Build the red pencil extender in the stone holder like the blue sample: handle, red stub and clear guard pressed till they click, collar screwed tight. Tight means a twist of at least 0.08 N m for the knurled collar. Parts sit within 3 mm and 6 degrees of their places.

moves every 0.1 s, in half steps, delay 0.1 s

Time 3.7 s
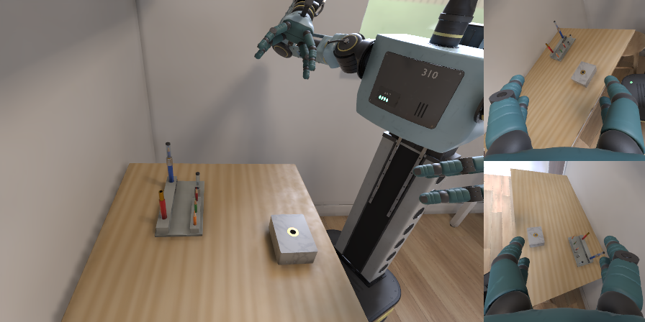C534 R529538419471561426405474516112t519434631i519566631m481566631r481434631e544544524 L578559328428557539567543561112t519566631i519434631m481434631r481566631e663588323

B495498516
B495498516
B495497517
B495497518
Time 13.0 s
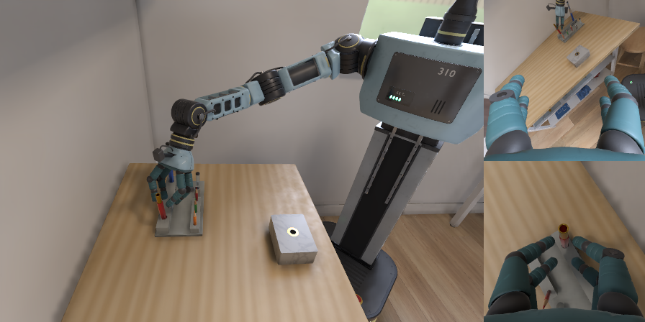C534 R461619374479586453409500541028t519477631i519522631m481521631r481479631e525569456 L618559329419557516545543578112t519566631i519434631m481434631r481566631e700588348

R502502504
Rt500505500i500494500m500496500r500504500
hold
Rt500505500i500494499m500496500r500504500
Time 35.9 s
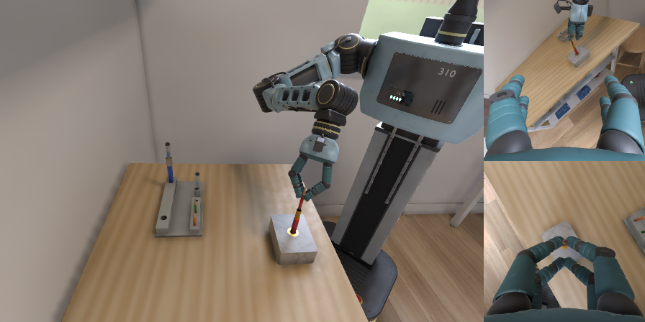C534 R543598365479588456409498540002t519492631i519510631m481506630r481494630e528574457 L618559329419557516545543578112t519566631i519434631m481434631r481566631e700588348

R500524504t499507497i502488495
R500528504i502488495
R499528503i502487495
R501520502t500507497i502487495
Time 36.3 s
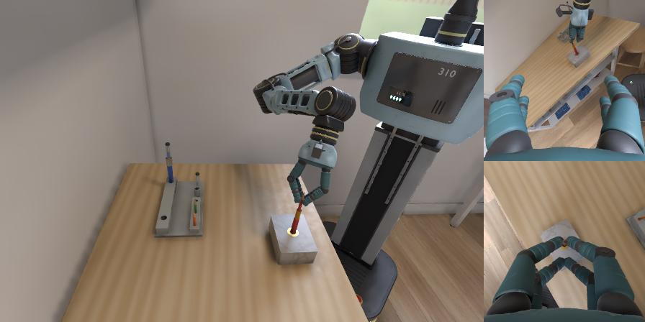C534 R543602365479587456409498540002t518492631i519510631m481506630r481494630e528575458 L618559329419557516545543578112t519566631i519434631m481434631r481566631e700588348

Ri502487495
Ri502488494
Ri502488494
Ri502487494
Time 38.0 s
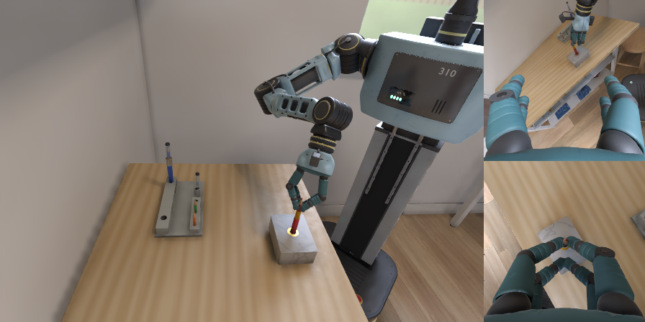C534 R543607365478587455409498540000t518494629i519509631m481505629r481496629e529577459 L618559329419557516545543578112t519566631i519434631m481434631r481566631e700588348

R499492503
hold
hold
R501496502i500454455
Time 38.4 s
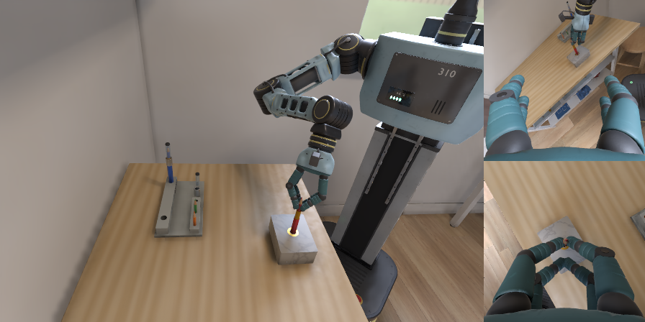C534 R543606365479587456409498540000t518494629i519509631m481505629r481496629e528576459 L618559329419557516545543578112t519566631i519434631m481434631r481566631e700588348

hold
hold
R501490502
R501484502
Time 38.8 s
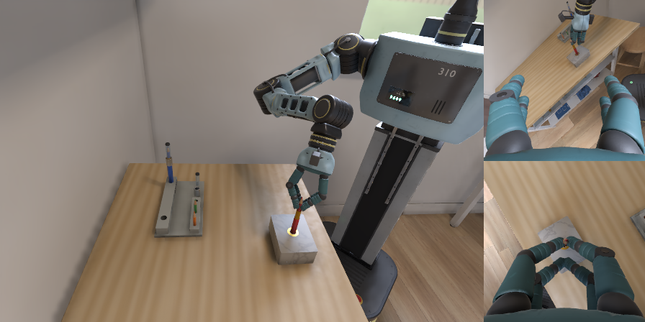C534 R543606365479587456409498540000t518494629i519509631m481505629r481496629e528576459 L618559329419557516545543578112t519566631i519434631m481434631r481566631e700588348

R501488502
R501500502
R501510502
R499516503t501523486i500461469m500465472r500534472
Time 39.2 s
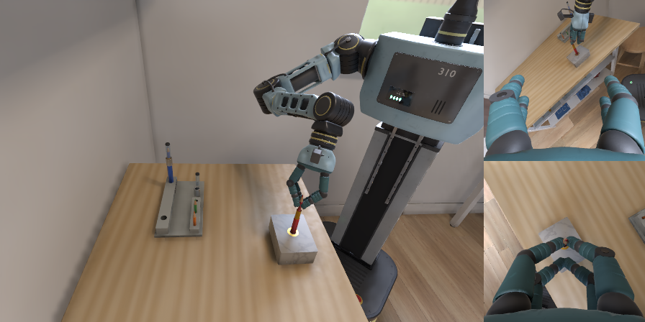C534 R543605365479587456409498540000t518494629i519509631m481505629r481496629e528576458 L618559329419557516545543578112t519566631i519434631m481434631r481566631e700588348

Rt500509496i500484493m500486493r500514493
R499508503t500499500i500501500m500501500r500499500
Rt500497500i500503500m500503500r500497500
Rt500495500i500505500m500505500r500495500
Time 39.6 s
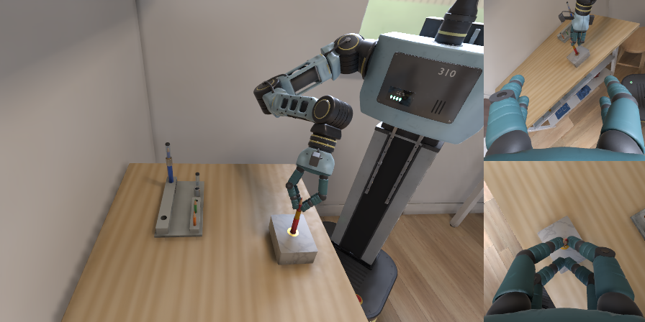C534 R543606365479587456409498540004t518492630i519512631m481507630r481493630e528576459 L618559329419557516545543578112t519566631i519434631m481434631r481566631e700588348

Rt500493500i500505499m500507500r500493500
Rt500493501m500507501r500493501
Rt501496501i500502500r500494501
R502496504m500503501
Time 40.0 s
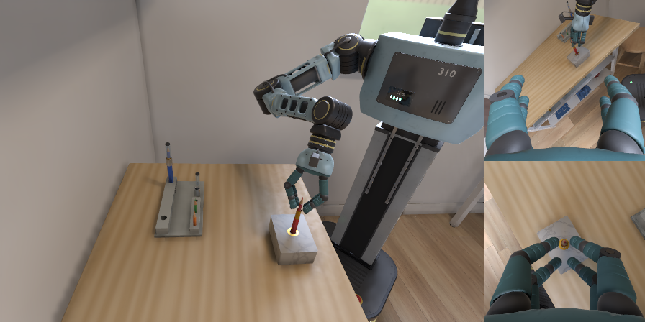C534 R543607365479587456409498540016t518484630i519516631m481514631r481486631e528576459 L618559329419557516545543578112t519566631i519434631m481434631r481566631e700588348

R502490504m500502500
R502480504
R502474504m500501500r500499500
R502474504
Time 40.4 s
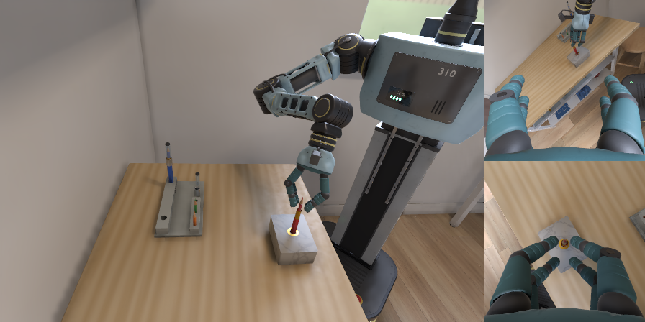C534 R543604365479587456409498541016t519484631i519517631m481516631r481485631e528575458 L618559329419557516545543578112t519566631i519434631m481434631r481566631e700588348

R503482501
hold
R501494502
hold
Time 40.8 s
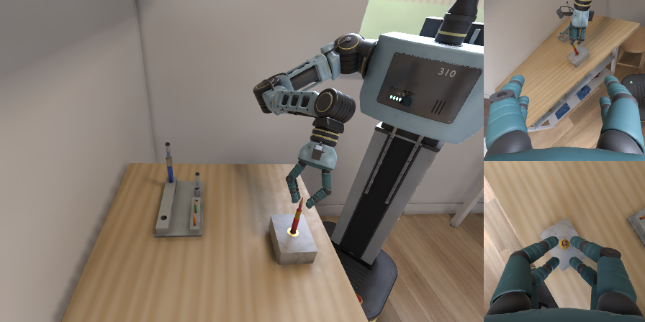C534 R544602365479587456409498540016t519484631i519517631m481516631r481484631e528575458 L618559329419557516545543578112t519566631i519434631m481434631r481566631e700588348

hold
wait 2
Rt500504500i500495500m500495500r500505500
hold
Rt500504500i500495500
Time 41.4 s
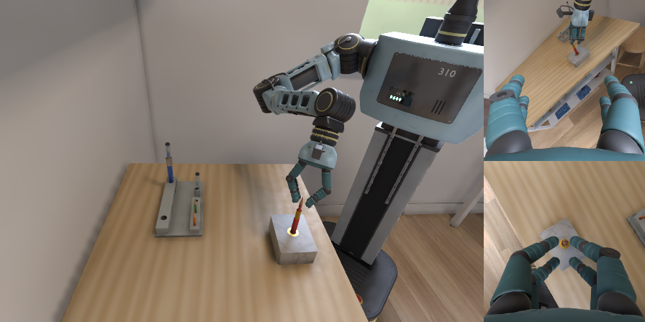C534 R543602365479587456409498540011t519487631i519514631m481513631r481487631e528575458 L618559329419557516545543578112t519566631i519434631m481434631r481566631e700588348

Rt500504500i500495500m500495500r500505500
Rt500504500i500495500m500495500r500505500
Rt500504500i500495500m500495500r500505500
Rt500502500i500499500m500495500r500505500
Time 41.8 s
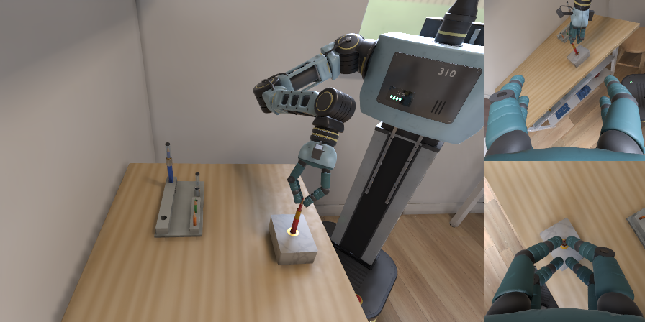C534 R543602365479587456409498540003t519491631i519510632m481508631r481492631e528575458 L618559329419557516545543578112t519566631i519434631m481434631r481566631e700588348

Rt500506498i500489495m500491496r500510496
Rt500519489i500469480m500472481r500528481
Rt500530478i500457461m500459462r500541462
R502500504t500532475i500455456m500458457r500542457
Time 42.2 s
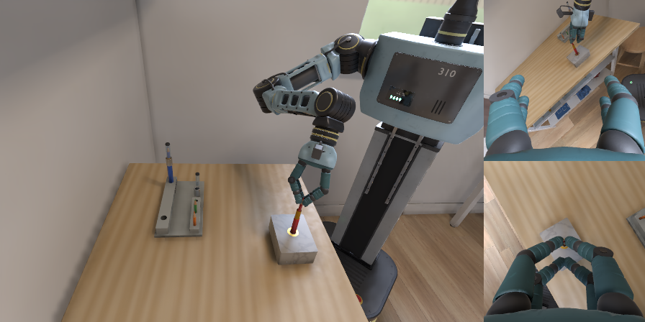C534 R543602365479587456409498540000t519493630i519507631m481505630r481495630e528575458 L618559329419557516545543578112t519566631i519434631m481434631r481566631e700588348

R502504504m500458457r500542457
R502510504t500530478m500458458
R501516502r500542458
R501520502
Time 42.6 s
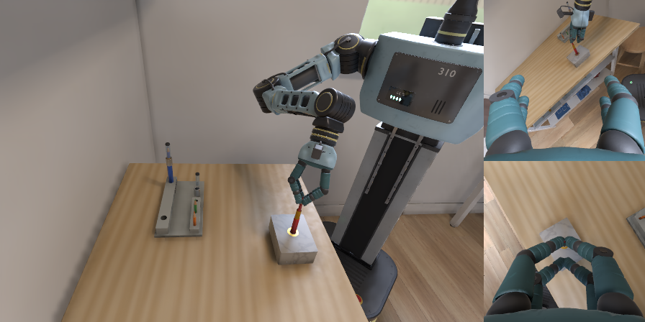C534 R543602365478587456409498541000t519494629i519507631m481504630r481496630e528575458 L618559329419557516545543578112t519566631i519434631m481434631r481566631e700588348

R501526502
R501530502
R501528502504500498500
hold
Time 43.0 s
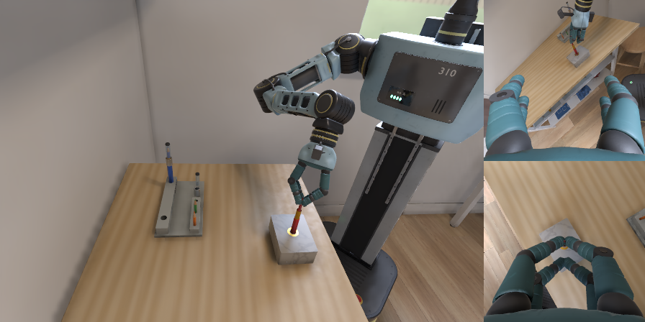C534 R543603365478586454409498541000t520494629i519508631m481504630r481496630e528575459 L618559329419557516545543578112t519566631i519434631m481434631r481566631e700588348

hold
R501512502
R501500502t499524485i500461470m500465471r500535471
R500498500t500509496i500485493m500486493r500514493
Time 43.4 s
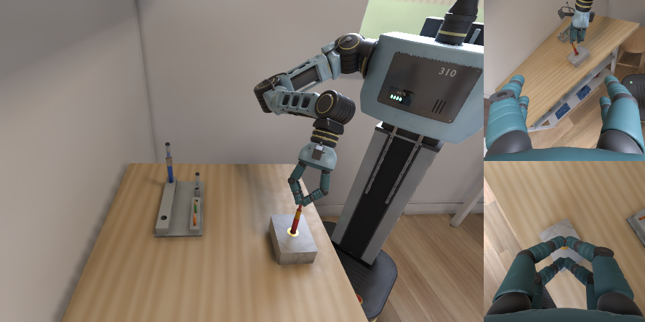C534 R543603366478587455409498541000t520494629i519508631m481504630r481495630e528575459 L618559329419557516545543578112t519566631i519434631m481434631r481566631e700588348

R501498502t500499500i500501500m500501500r500499500
Rt500497500i500503500m500503500r500497500
R502500504t500495500i500504500m500505500r500495500
Rt499492501i500506499m500508500r500492500
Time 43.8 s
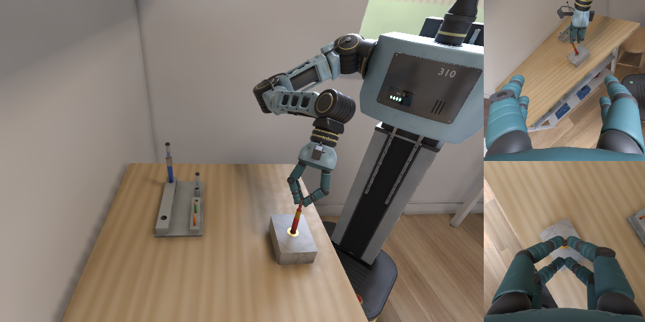C534 R544603365479587456409498541005t520491629i519512631m481508630r481492630e528575458 L618559329419557516545543578112t519566631i519434631m481434631r481566631e700588348

Rt499492501
Rt499496502i500503500m500506501
Rr500497500
R501504502
R501508502m500501500
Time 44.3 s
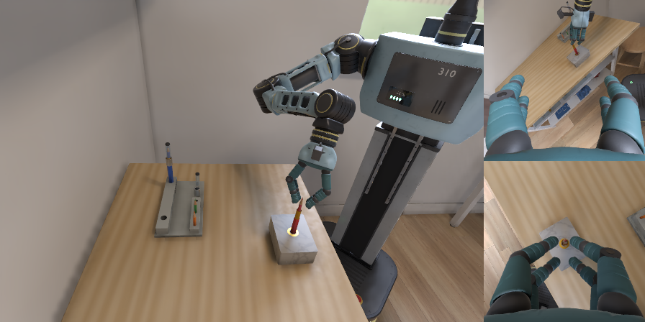C534 R544603365479588457409498541016t519484631i519516631m481515631r481485631e528575458 L618559329419557516545543578112t519566631i519434631m481434631r481566631e700588348

R501512502
R499512503
hold
hold
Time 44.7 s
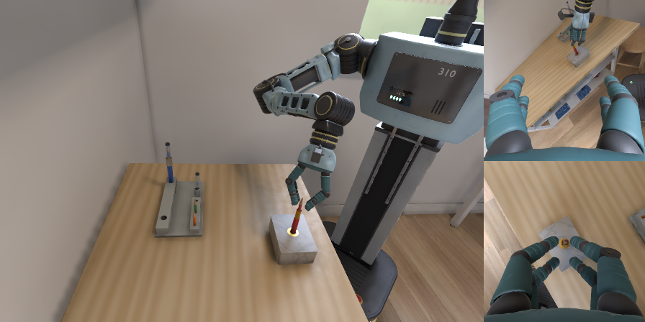C534 R543605365479588457409498541016t519484631i519516631m481516631r481484631e528575458 L618559329419557516545543578112t519566631i519434631m481434631r481566631e700588348

R501502502
Rt500506500i500495500m500495500r500504501
hold
Rt500506500i500495500m500495500r500504500
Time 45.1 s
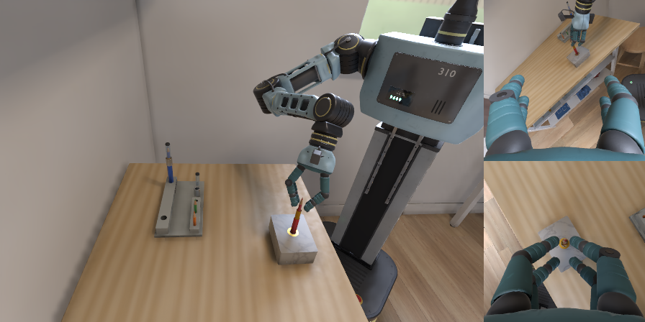C534 R543605365479588457409498541009t519488631i519513631m481513631r481487631e528575458 L618559329419557516545543578112t519566631i519434631m481434631r481566631e700588348

Rt500506500i500495500m500495500r500506500
Rt500506500i500495500m500495500r500506500
Rt500501500i500500499m500495500
Rt500502499i500497499
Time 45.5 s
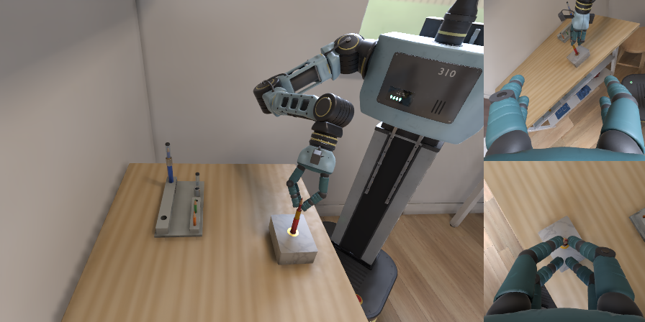C534 R544605365479588457409498541004t519492632i519512632m481508631r481492631e528575458 L618559329419557516545543578112t519566631i519434631m481434631r481566631e700588348

Rt500516492i500477488m500481489r500520489
Rt500528482i500460472m500465473r500536472
Rt500535472i500452455m500457456r500544455
Rt500534473m500459458r500542457
Rt500533474m500459458r500542457
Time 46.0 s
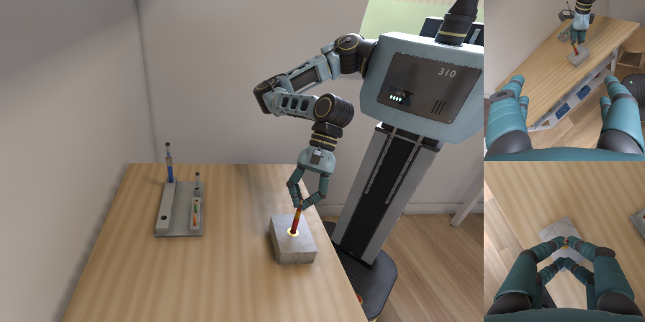C534 R544605365479588457409498541000t519495630i519510631m481504629r481495630e528575458 L618559329419557516545543578112t519566631i519434631m481434631r481566631e700588348

Rm500459459
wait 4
R500496504
hold
hold
R500494504
hold
hold
R499496503t500518490i500470482m500475483r500526483
R501498502t500501500i500501500m500499500r500499500
Rt500498500i500502500m500502500r500498500
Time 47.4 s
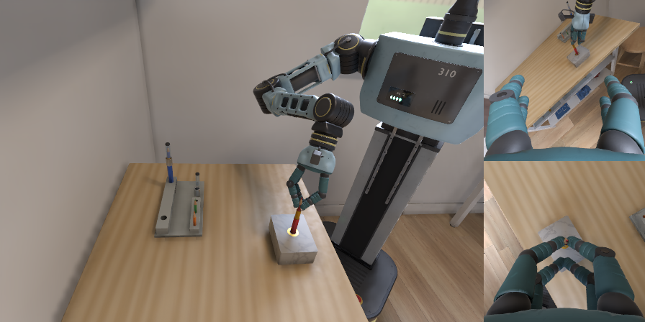C534 R543605365479588457409498541000t519494631i519511631m481505630r481495630e528575458 L618559329419557516545543578112t519566631i519434631m481434631r481566631e700588348

R502500504t500496500i500504500m500504500r500496500
Rt500490499i500509499m500510500r500491500
Rt500488499i500509499m500510500r500490500
Rt500492500i500504500m500509501
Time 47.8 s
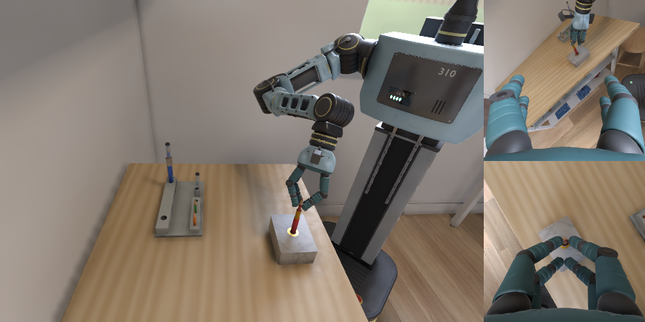C534 R544605365479588457409498541014t519487631i519517631m481511630r481488631e528575459 L618559329419557516545543578112t519566631i519434631m481434631r481566631e700588348

hold
Rm500503501
R500496504i500499500r500499500
R505486515e501504506
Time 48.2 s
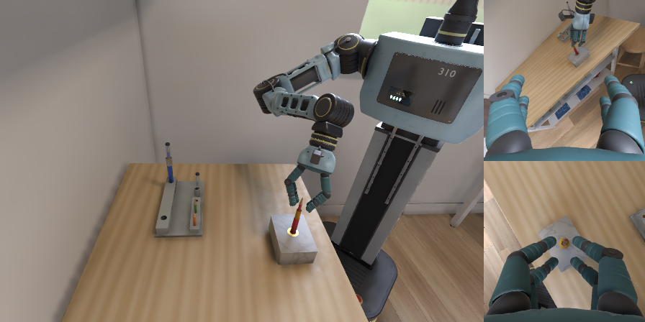C534 R544605366479588457409498541022t519481631i519519631m481518631r481482631e528575459 L618559329419557516545543578112t519566631i519434631m481434631r481566631e700588348

R510472531500502500500t500499500i500501500m500502500r500498500
R508466547501508497500m500502500
R495464557502516495500
R474480554505526491500
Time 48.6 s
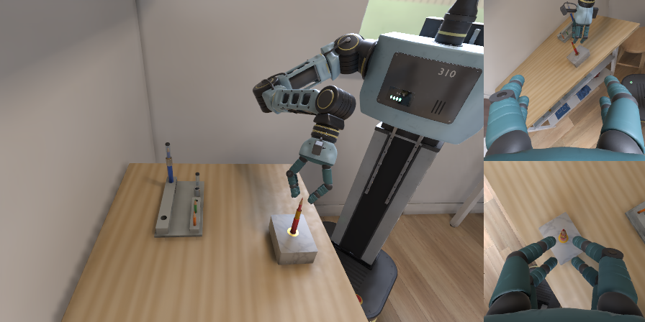C534 R544601372478588458410499544024t519480631i519520631m481519631r481480631e527575462 L618559329419557516545543578112t519566631i519434631m481434631r481566631e700588348

R453498546506536489500
R438514537507542486500
R432520533508544483500
R429522532508544483500
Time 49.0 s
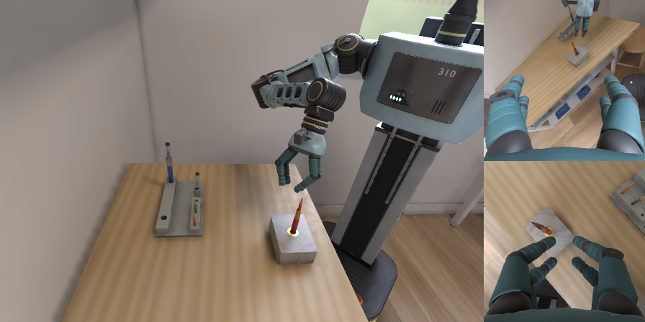C534 R536601378477591465421504562024t519480631i519520631m481520631r481480631e526574467 L618559329419557516545543578112t519566631i519434631m481434631r481566631e700588348

R429520532506546484500
R429520532506546484500
R428520530506546484500
R428520530506544484500
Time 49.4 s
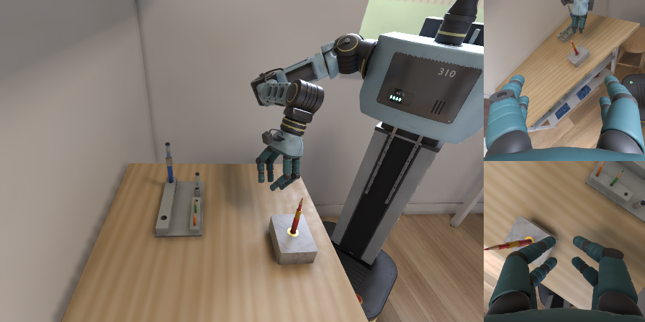C534 R524605383478594475440508580024t519480631i519520631m481520631r481480631e526574470 L618559329419557516545543578112t519566631i519434631m481434631r481566631e700588348

R427522529507544486500
R428522530507544486500
R427522529507546486500
R426520529507546486500
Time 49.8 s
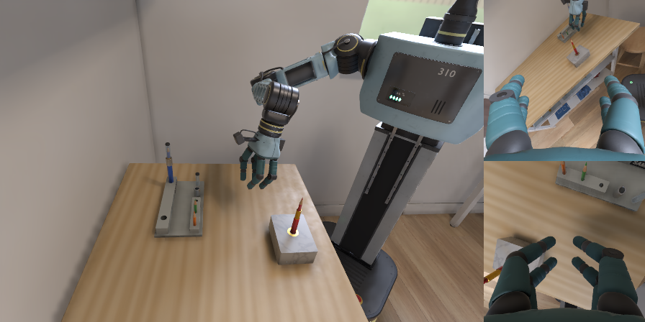C534 R512609388482597483463509592024t519480631i519520631m481520631r481480631e525573472 L618559329419557516545543578112t519566631i519434631m481434631r481566631e700588348

R426520529506544484500
R426520529506544484500
R426520529506544484500
R423520528509544485500
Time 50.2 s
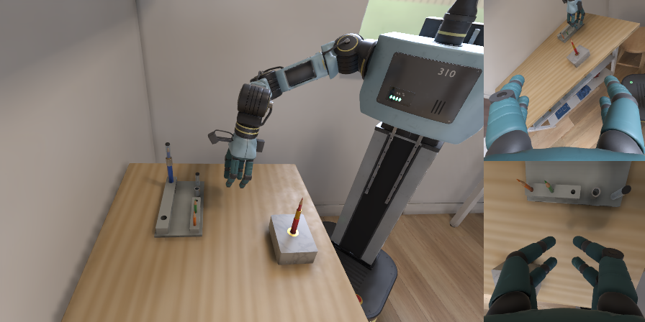C534 R500612393488599491488508599024t519480631i519520631m481520631r481480631e525572471 L618559329419557516545543578112t519566631i519434631m481434631r481566631e700588348

R423520528509544485500
R425522528507544486500
R427520527507544486500
R435518525506538489500
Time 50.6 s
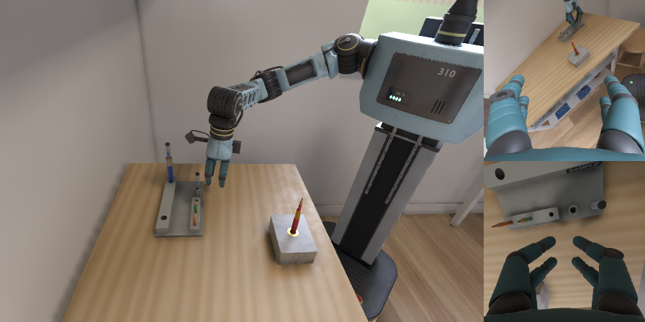C534 R487616397496600498514503599024t519480631i519520631m481520631r481480631e524571466 L618559329419557516545543578112t519566631i519434631m481434631r481566631e700588348

R446514520505532491500
R465508514502520495500
hold
hold
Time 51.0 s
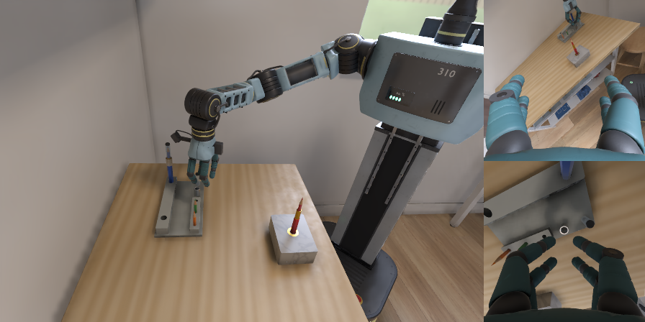C534 R480618400501600500527500596024t519480631i519520631m481520631r481480631e524569462 L618559329419557516545543578112t519566631i519434631m481434631r481566631e700588348

hold
R501500502
hold
R501508502
R500524500e508512490
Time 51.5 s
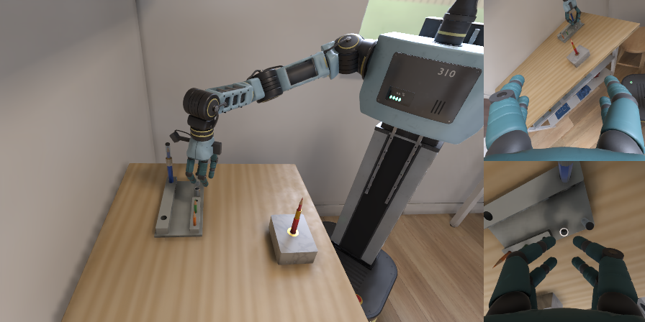C534 R480619400500600500528500596024t519480631i519520631m481520631r481480631e524569462 L618559329419557516545543578112t519566631i519434631m481434631r481566631e700588348

R500540500
R502552499
R501552502501500502500
R501546502
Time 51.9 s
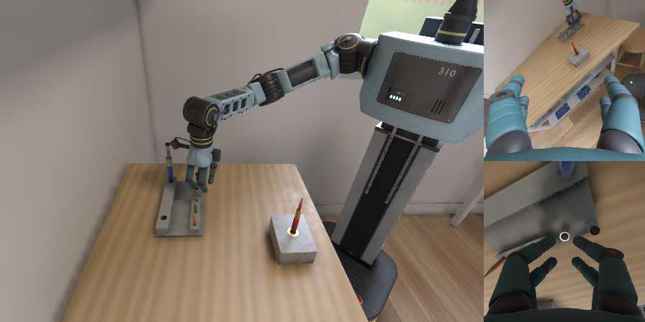C534 R480626400500600500528500596024t519480631i519520631m481520631r481480631e526572461 L618559329419557516545543578112t519566631i519434631m481434631r481566631e700588348

R501532502
hold
hold
hold
